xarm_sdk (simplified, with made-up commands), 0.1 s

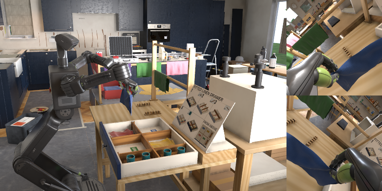R 458 -82 225, 4 0 -100, 100 -3 4, 0, tips 15 41 123, 23 54 125, 6 56 125, -10 43 56, -22 42 51. L 472 141 223, 4 -1 -100, -99 11 -4, 0, tips 16 -43 123, 24 -55 125, 6 -54 124, -10 -43 56, -22 -42 51. Base. Camera -106 -1676 717, 36 89 -28, 93 -38 0
right.set_servo_cartesian([458.3, -81.5, 224.9, 177.5, -0.2, 88.1])
right.set_gripper_position(0)
right.move_thumb(15.2, 40.8, 123.1)
right.move_index(23.0, 53.7, 124.7)
right.move_middle(6.4, 56.3, 124.5)
right.move_ring(-10.0, 42.8, 56.0)
right.move_little(-21.8, 41.8, 51.1)
left.set_servo_cartesian([471.8, 141.2, 222.9, -177.8, -0.2, -96.1])
left.set_gripper_position(0)
left.move_thumb(16.4, -42.7, 122.8)
left.move_index(24.0, -55.3, 124.7)
left.move_middle(6.2, -54.4, 123.9)
left.move_ring(-9.8, -43.4, 56.2)
left.move_little(-22.1, -42.0, 50.8)
base.move(0.0, 0.0, 0.0)

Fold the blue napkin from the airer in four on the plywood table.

right.set_servo_cartesian([446.3, -78.5, 201.3, 178.2, -0.1, 88.1])
right.move_thumb(16.5, 53.2, 118.5)
right.move_index(21.6, 46.8, 121.8)
right.move_middle(5.9, 49.4, 121.4)
right.move_ring(-10.1, 42.9, 55.8)
right.move_little(-21.4, 41.3, 51.6)
left.set_servo_cartesian([458.8, 144.4, 198.4, -178.7, -0.2, -96.1])
left.set_gripper_position(3)
left.move_thumb(16.8, -54.3, 118.2)
left.move_index(22.5, -48.8, 122.4)
left.move_middle(5.8, -49.9, 121.8)
left.move_ring(-9.9, -43.5, 55.9)
left.move_little(-21.4, -41.9, 50.9)
base.move(0.1, 0.0, 0.0)
